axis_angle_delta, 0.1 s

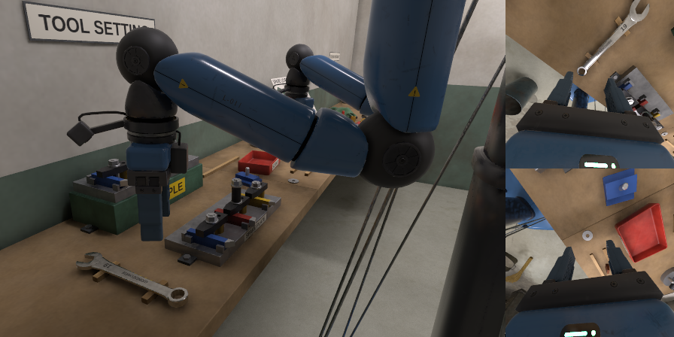R 359 -258 140, 4 0 -100, 96 -27 4, 60. L 363 315 140, 3 1 -100, 53 -85 1, 60. Base. Camera 49 645 375, 41 -85 -33, -90 -44 3

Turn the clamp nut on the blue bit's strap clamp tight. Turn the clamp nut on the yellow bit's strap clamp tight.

right position: 0.0 -0.3 0.1; rotation: -0.99 0.12 0.01 0.3
left position: 0.0 0.1 -0.1; rotation: 0.96 0.18 0.23 0.2
base: 0.0 0.0 0.0
